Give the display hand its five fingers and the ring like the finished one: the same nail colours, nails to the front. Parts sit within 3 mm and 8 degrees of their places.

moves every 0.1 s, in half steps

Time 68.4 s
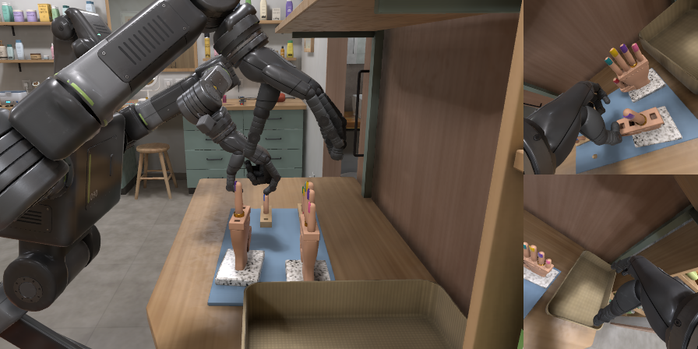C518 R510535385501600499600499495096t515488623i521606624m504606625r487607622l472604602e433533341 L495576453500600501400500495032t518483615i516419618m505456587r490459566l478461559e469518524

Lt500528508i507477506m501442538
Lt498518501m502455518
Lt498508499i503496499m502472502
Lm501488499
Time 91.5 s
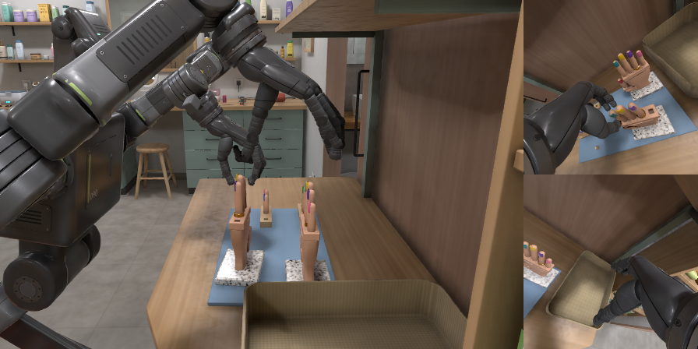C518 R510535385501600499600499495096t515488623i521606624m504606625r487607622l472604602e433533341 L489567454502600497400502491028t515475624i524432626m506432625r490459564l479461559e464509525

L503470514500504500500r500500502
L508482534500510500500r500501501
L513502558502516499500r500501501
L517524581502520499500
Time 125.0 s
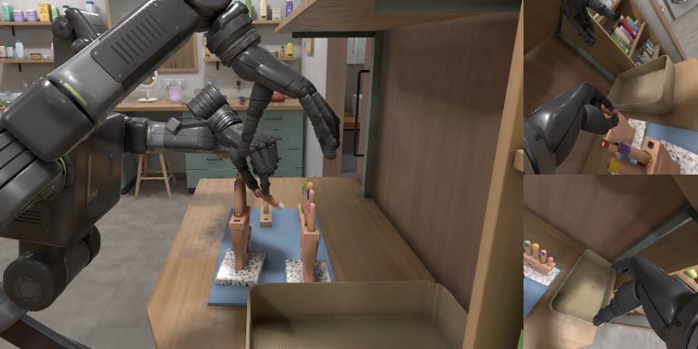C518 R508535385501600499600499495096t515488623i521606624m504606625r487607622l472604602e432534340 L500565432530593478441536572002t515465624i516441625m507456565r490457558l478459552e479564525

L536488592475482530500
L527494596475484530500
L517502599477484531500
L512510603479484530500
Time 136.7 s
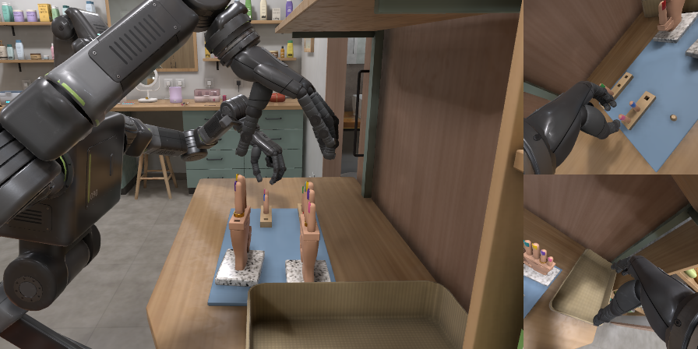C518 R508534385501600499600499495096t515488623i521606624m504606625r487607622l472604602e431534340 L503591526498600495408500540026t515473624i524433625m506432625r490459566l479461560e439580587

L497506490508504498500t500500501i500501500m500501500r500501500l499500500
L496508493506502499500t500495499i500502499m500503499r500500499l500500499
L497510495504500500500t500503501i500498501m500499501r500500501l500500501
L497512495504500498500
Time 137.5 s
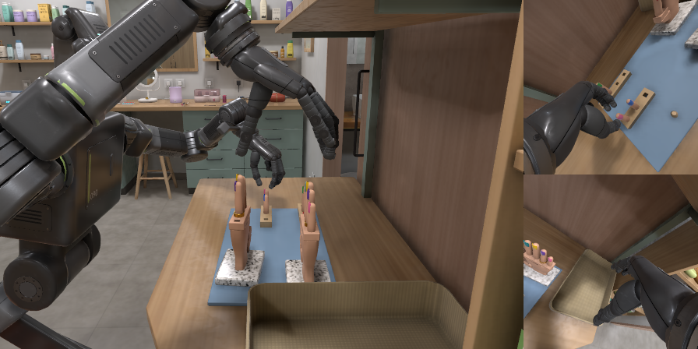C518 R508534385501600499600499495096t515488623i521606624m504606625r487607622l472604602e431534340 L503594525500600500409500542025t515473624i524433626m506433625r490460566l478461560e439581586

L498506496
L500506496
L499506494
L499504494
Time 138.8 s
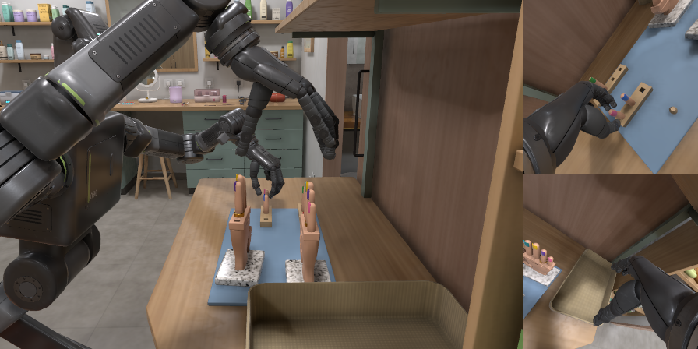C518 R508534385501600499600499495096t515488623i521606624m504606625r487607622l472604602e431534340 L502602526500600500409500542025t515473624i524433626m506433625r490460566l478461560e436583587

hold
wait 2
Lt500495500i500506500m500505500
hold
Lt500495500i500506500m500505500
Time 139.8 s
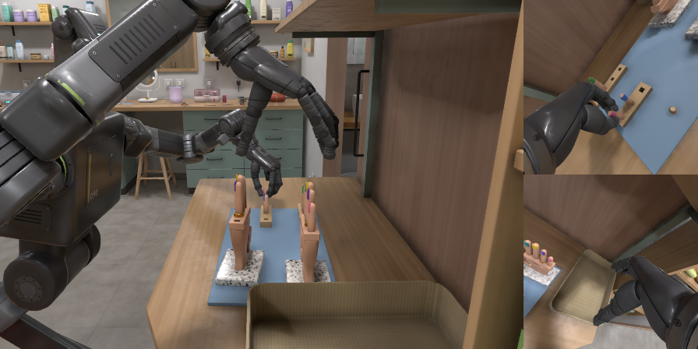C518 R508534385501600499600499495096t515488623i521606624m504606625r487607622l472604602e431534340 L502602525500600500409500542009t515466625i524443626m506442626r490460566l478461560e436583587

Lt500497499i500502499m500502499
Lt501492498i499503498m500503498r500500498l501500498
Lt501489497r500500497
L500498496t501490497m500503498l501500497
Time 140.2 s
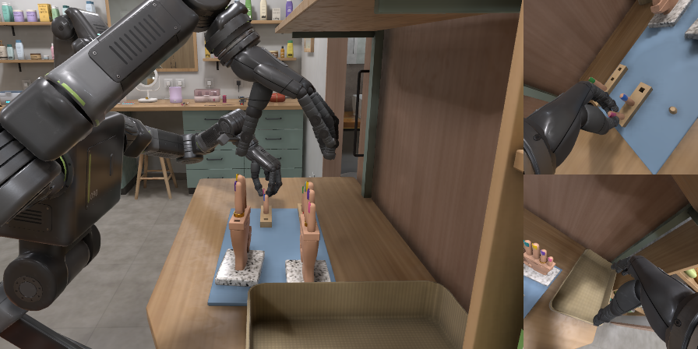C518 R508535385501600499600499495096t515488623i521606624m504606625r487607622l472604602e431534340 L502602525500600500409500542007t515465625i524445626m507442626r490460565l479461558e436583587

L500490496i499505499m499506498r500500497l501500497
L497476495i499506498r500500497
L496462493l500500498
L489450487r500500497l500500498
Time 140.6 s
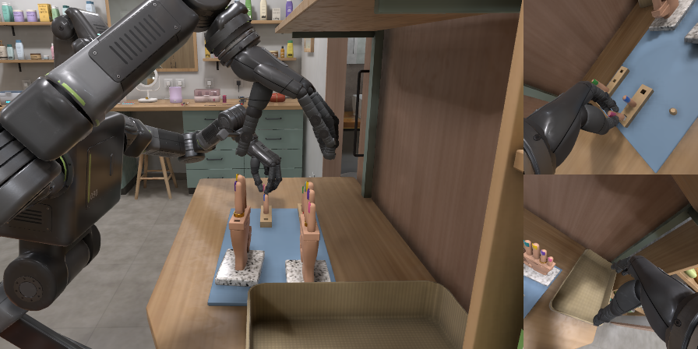C518 R508534385501600499600499495096t515488623i521606624m504606625r487607622l472604602e431534340 L502597525500600500409500542006t515465624i524446625m506443626r491460561l479461555e437582587

L479438479
L466432467501502502500t501491497i499503499r500500497l500499498
L452428452501504502500
L443428439499506503500
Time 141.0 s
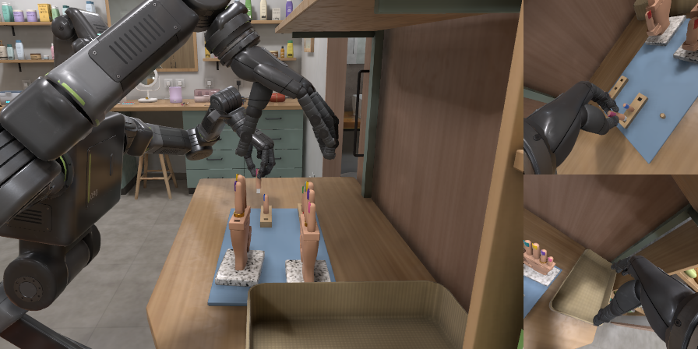C518 R508534385501600499600499495096t515488623i521606624m504606625r487607622l472604602e431534340 L496584520500600500410500543006t515465624i524446625m506443626r491460558l479460553e445577584

L441430429498506501500r499499498l500499498
L443436419498506501500e524456490
L448442412501506502500e523434493
L454448405501506502500i499504499r500498499l500499499e519420493
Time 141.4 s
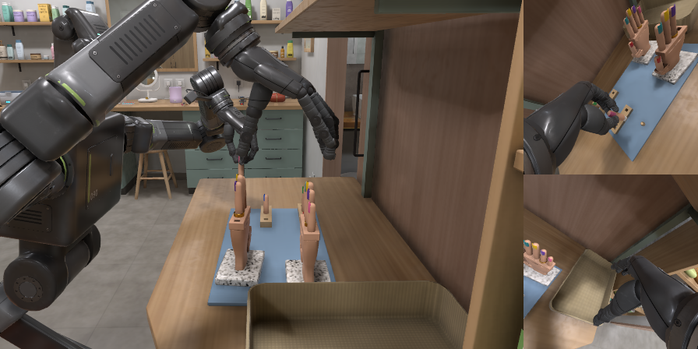C518 R508535385501600499600499495096t515488623i521606624m504606625r487607622l472604602e431534340 L485570505501600500411500546006t515465624i524446625m506443626r490459556l478459551e458566575

L457452398499506503500e515416490
L463460396e515422480
L470466392498504501500e514430473
L475472390498506501500e516446461
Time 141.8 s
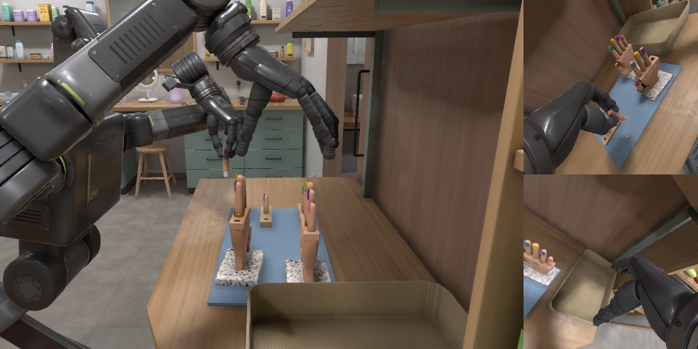C518 R508534385501600499600499495096t515488623i521606624m504606625r487607622l472604602e431534340 L477561485500600501413500549006t516465624i524446626m506443626r490457556l478458551e467546561

L480478385
L486486384
L493490381
L501498384
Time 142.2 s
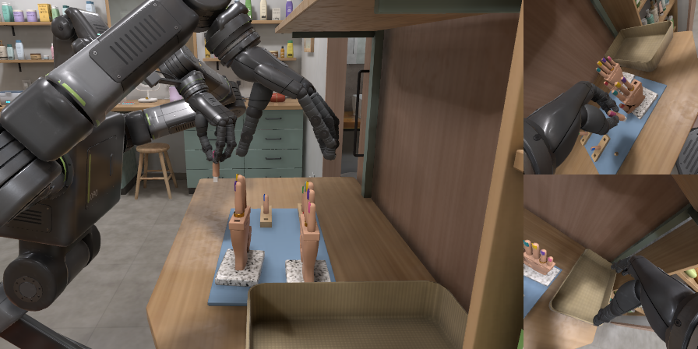C518 R508535385501600499600499495096t515488623i521606624m504606625r487607622l472604602e431534340 L474558462500600501414499550006t516465624i524446626m506443626r490457556l478458551e474536539

L508504385e509494446
L519514393e499482467
L534522406e499490485
L545530432e504512503
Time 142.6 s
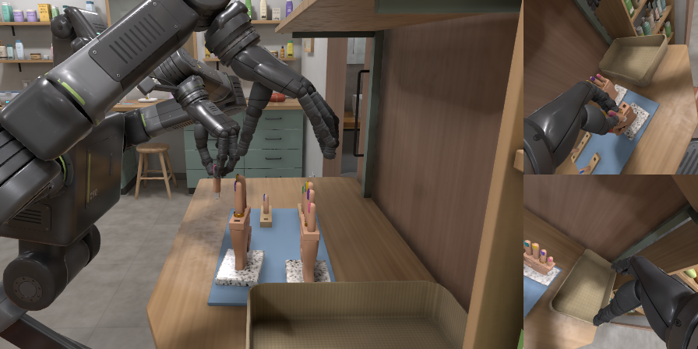C518 R508534385501600499600499495096t515488623i521606624m504606625r487607622l472604602e431533340 L478560440500600501414499550006t516465624i524446626m506443626r490457556l478458551e475532521

R499504498500500500500 L550538460
L544534485
L529526499
L514514502
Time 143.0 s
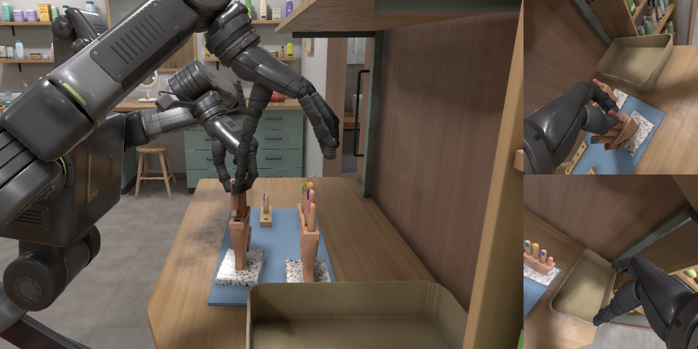C518 R508535385501600499600499495096t515488623i521606624m504606625r487607622l472604602e432534340 L487567436499600500414499550006t516465624i524446626m506443626r490457556l478458551e477537519

L504506500
hold
hold
hold
hold
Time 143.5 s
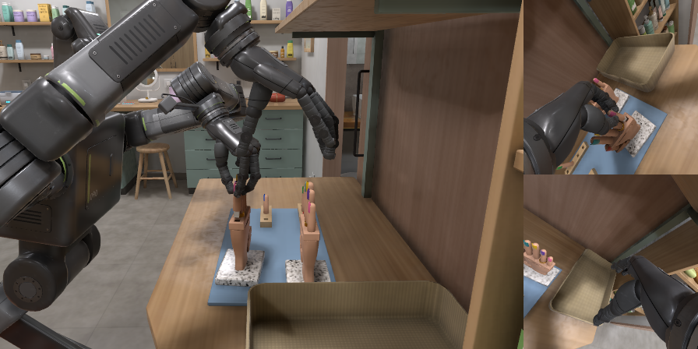C518 R508535385501600499600499495096t515488623i521606624m504606625r487607622l472604602e431534340 L487567436500600500414500550006t516465624i524446626m506443626r490457556l478458551e477537519

L496502497501504497500t500492498i498505498m500506497
L496504495500506496500
L496504495499508494500
L496504495499506494500
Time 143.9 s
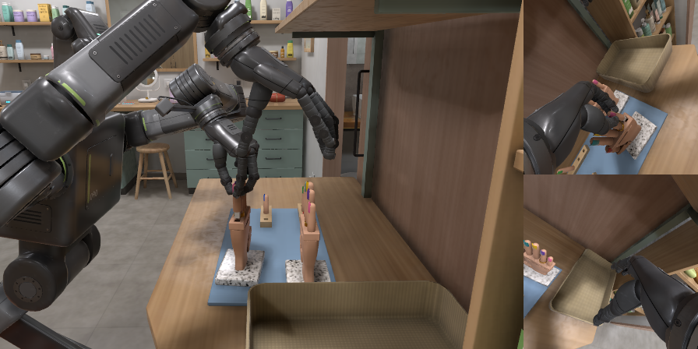C518 R508535385501600499600499495096t515488623i521606624m504606625r487607622l472604602e431534340 L487568436503600500416503554006t515466624i523446625m506443625r490457556l478458551e477538520

L496506497
L498506496t501490497i499503498
L500506496
L500506496
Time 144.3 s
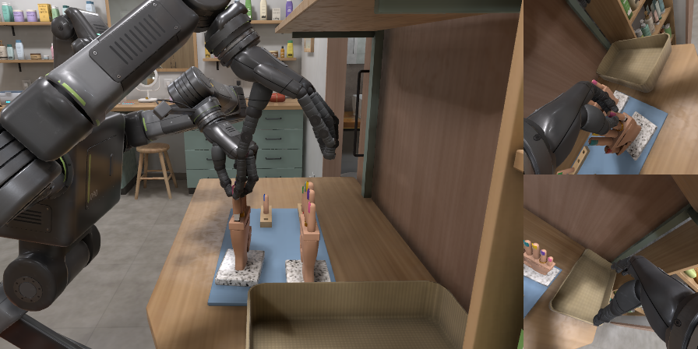C518 R508535385501600499600499495096t515488623i521606624m504606625r487607622l472604602e431534340 L487569436504600500416504554006t515465624i523446625m506443625r490457556l478458551e477538520

L501506497
L499506498
L498510496
L498512496
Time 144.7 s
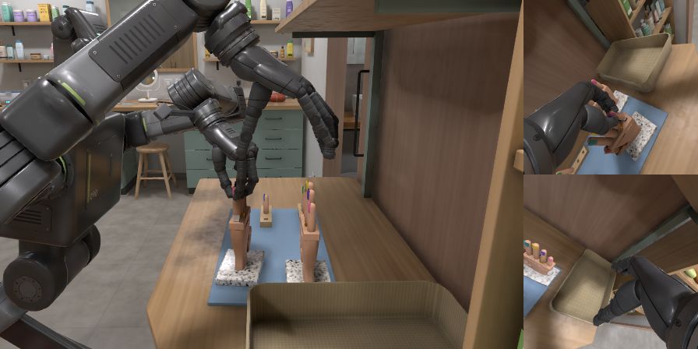C518 R508534385501600499600499495096t515488623i521606624m504606625r487607622l472604602e431534340 L487570436504600499416504554006t515465624i523446625m506443625r490457556l478458551e477539521

R496502497 L498500496
hold
R498502496
hold
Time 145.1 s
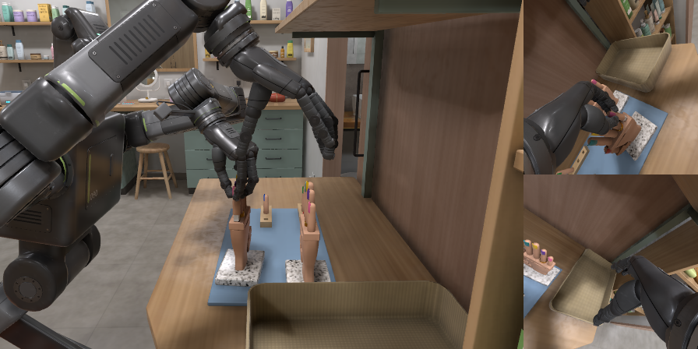C518 R508535385501600499600499495096t515488623i521606624m504606625r487607622l472604602e431534340 L487569436504600500416504554006t515465624i523446625m506443625r490457556l478458551e477539520

hold
hold
L500498496
hold
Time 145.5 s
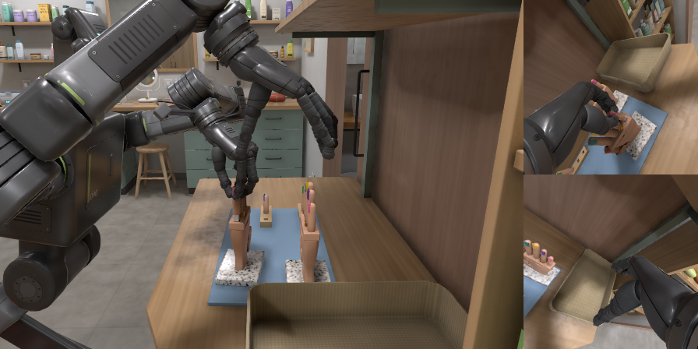C518 R507534385501600499600499495096t515488623i521606624m504606625r487607622l472604602e431534340 L487569436504600500416504554006t515465624i523446625m506443625r490457556l478458551e477539520

L500496496504500500500
L499498494507500501500t500491498i500503500
L499500494509500500500
L499502494509500500500
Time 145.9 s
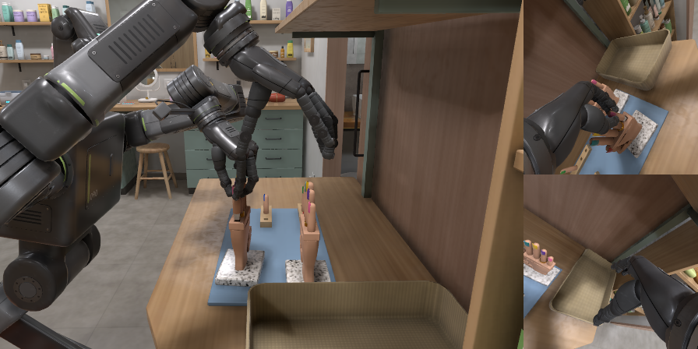C518 R507534385501600499600499495096t515488623i521606624m504606625r487607622l472604602e431534340 L487569436504600504416501555006t515465625i524446626m506443625r490457556l478458551e477537518

hold
hold
hold
L501500497496498502500
L501500497493496504500
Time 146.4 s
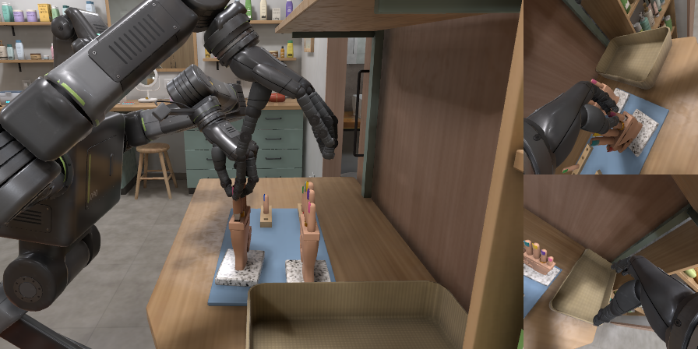C518 R507534385501600499600499495096t515488623i521606624m504606625r487607622l472604602e431534340 L487569436503600505416500554006t515465625i524446626m506443625r490457556l478458551e477537518

L502500499493496504500
L502502499495498504500
L501502497
L500502496498500501500
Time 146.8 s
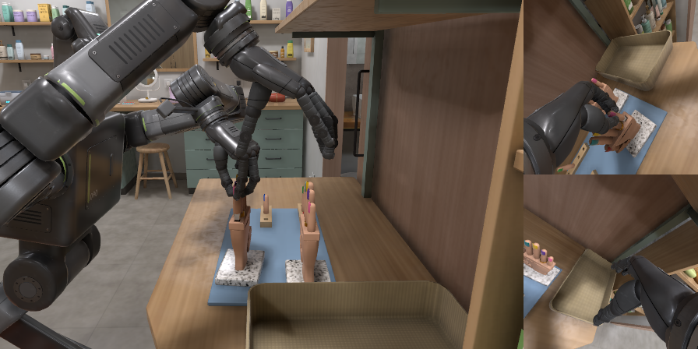C518 R507534385501600499600499495096t515488623i521606624m504606625r487607622l472604602e431534340 L487569436501600502415500553006t515465625i524446626m506443625r490457556l478458551e477538519

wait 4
L498502496
hold
L498504496
hold
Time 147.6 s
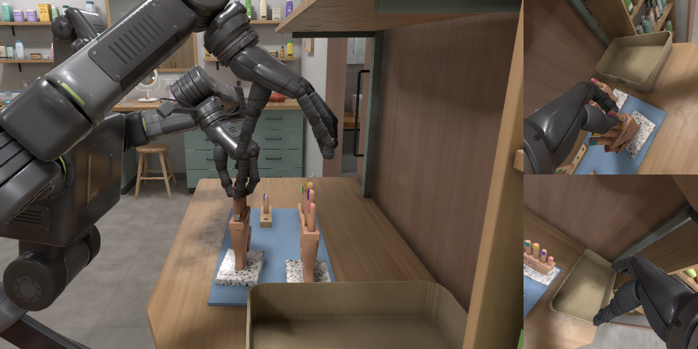C518 R507534385501600499600499495096t515488623i521606624m504606625r487607622l472604602e431534340 L487569436501600501415500553006t515465625i524446626m506443625r490457556l478458551e477538519

L498504496
hold
L500504496
L501504497
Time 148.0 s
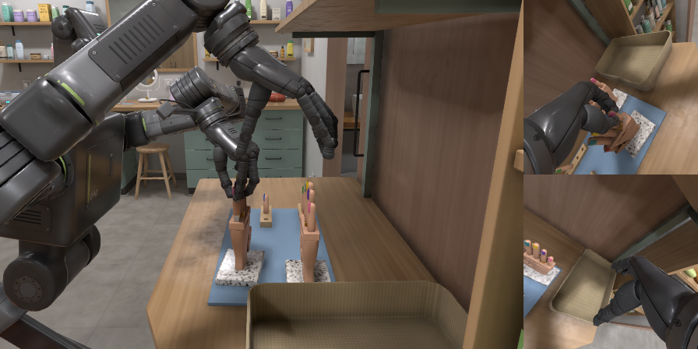C518 R507534385501600499600499495096t515488623i521606624m504606625r487607622l472604602e431534340 L487570436501600501415500553006t515465625i524446626m506443625r490457556l478458551e477539519

hold
L498506496
L498508496
L498508496
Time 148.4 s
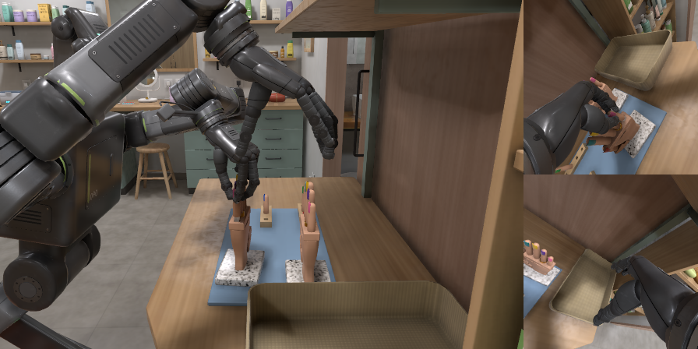C518 R507534385501600499600499495096t515488623i521606624m504606625r487607622l472604602e431534340 L487571436501600501415500553006t515465625i524446626m506443625r490457556l478458551e477539519

L501508497
L500510496
L500512496
L498510496
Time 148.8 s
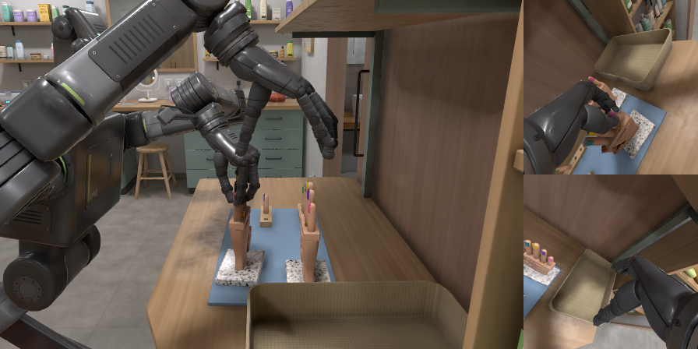C518 R507534385501600499600499495096t515488623i521606624m504606625r487607622l472604602e431534340 L487572436501600501415500553006t515465625i524446626m506443625r490457556l478458551e478540519

L499510498
R498502496
hold
R496502497 L498502496
hold
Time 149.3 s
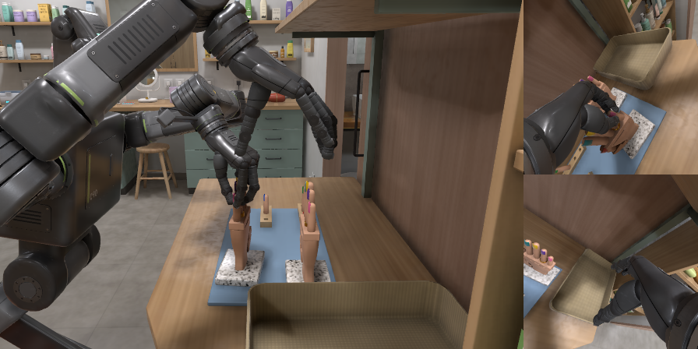C518 R507534385501600499600499495096t515488623i521606624m504606625r487607622l472604602e431534340 L487573436501600501415500553006t515465625i524446626m506443625r490457556l478458551e478541520

hold
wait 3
L501502497t500495499i499502500m500503499
Lt501500500i500501500m500501500
Lt500501500i500499500m500499500
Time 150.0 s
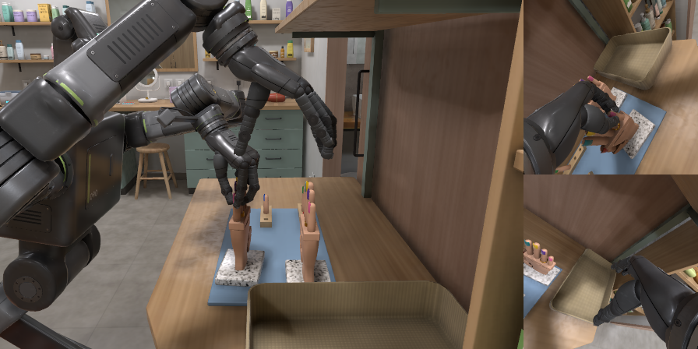C518 R507534385501600499600499495096t515488623i521606624m504606625r487607622l472604602e431534340 L487573436501600501415500553007t515466625i524446626m506443626r490457556l478458551e478541520

Lt500502500i500498500m500498500
Lt500502500i500497500m500497500
Lt500503500i500497500m500497500
Lt500507499i500489499m500492499r500500503l500501503
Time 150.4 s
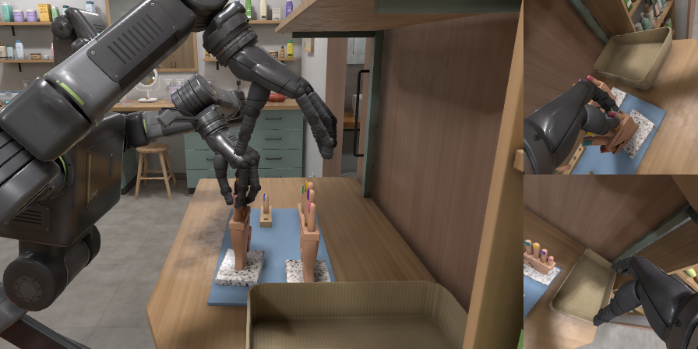C518 R507534385501600499600499495096t515488623i521606624m504606625r487607622l472604602e431534340 L487573436501600501415500553012t516468625i524443626m506440626r490457556l478458551e478541520

Lt500505499r500501504
Lm500495500r500502507l501502506
Li500497500l500501504
L500496496r500500504l500500503
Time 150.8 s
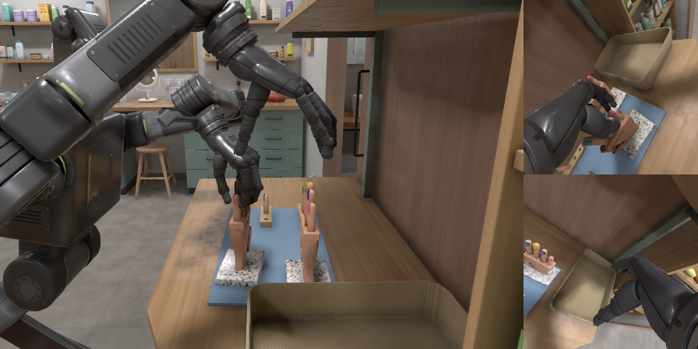C518 R507534385501600499600499495096t515488623i521606624m504606625r487607622l472604602e431534340 L487573436501600501415500553025t515473624i524433625m506433625r490459562l478460556e478541520

L498490496r500500502l500500502
L498478496r500500502
L496466497
L490456503r500500502l501500501
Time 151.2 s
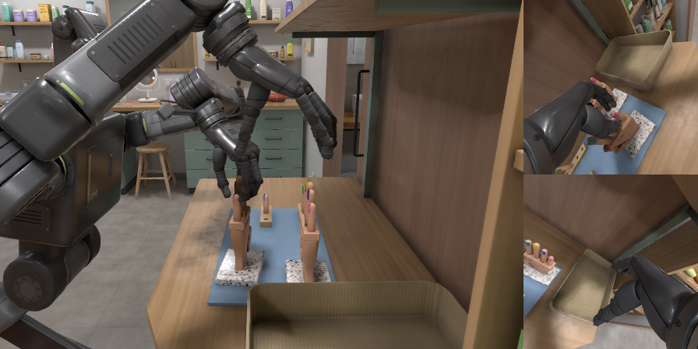C518 R507534385501600499600499495096t515488623i521606624m504606625r487607622l472604602e431534340 L487569436501600501415500553026t515473624i524433625m506433625r490459565l478460558e477538519

L478450513r500501501
L466448530
L452450548500498500500l500501501
L445460565
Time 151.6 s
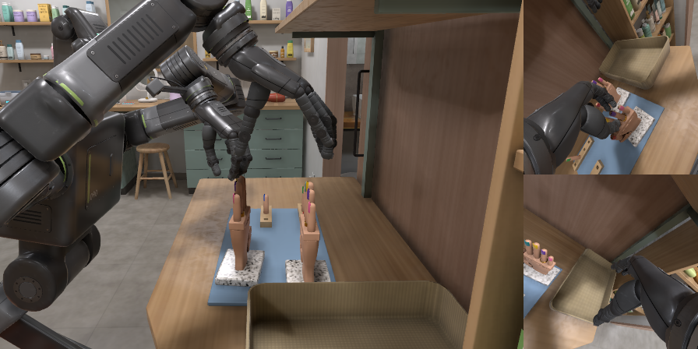C518 R507534385501600499600499495096t515488623i521606624m504606625r487607622l472604602e431534340 L481559442501600501415501552026t515474624i524433625m506433625r490460566l479460559e476533523

L444470576501496502500
L450480580501492502500e480494614
L458488578499492503500e466486621
L467496565499492503500e461484617
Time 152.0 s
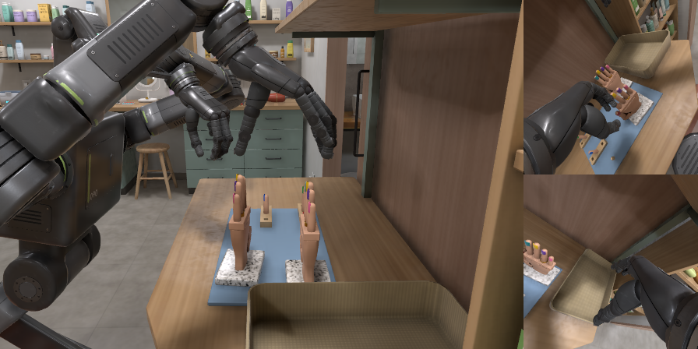C518 R507534385501600499600499495096t515488623i521606624m504606625r487607622l472604602e431534340 L471554459501600500412501548026t515474624i524433625m506433625r490460566l479461559e472528536

L475500545
R500504496 L487502524
L495500507
hold
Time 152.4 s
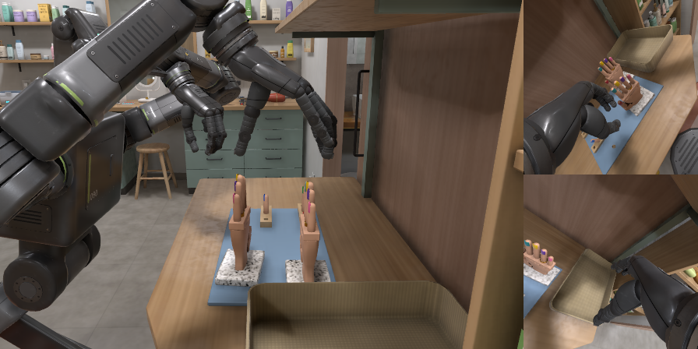C518 R507534385501600499600499495096t515488623i521606624m504606625r487607622l472604602e431534340 L467554466500600500411500546026t515474624i524433625m506433625r490460566l479461559e469526543

hold
hold
hold
hold
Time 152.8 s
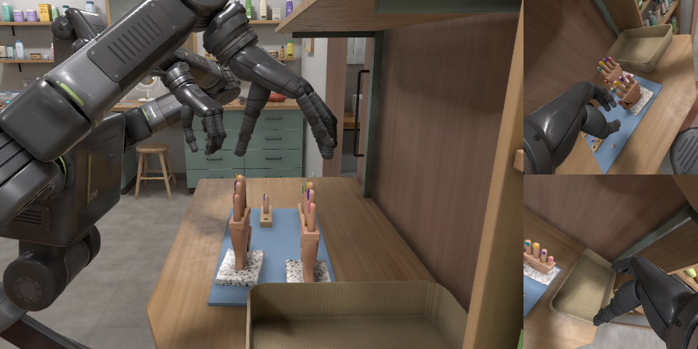C518 R507534385501600499600499495096t515488623i521606624m504606625r487607622l472604602e431534340 L467554466500600500411500547026t515474624i524433625m506433625r490460566l479461559e469526543

hold
hold
hold
hold
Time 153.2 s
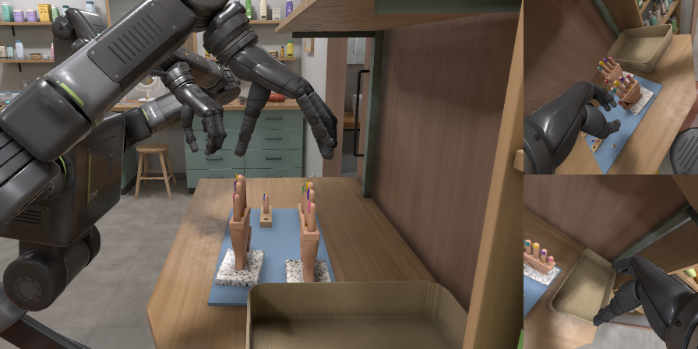C518 R507534385501600499600499495096t515488623i521606624m504606625r487607622l472604602e431534340 L467554466500600500411500546026t515474624i524433625m506433625r490460566l479461559e469526543

done
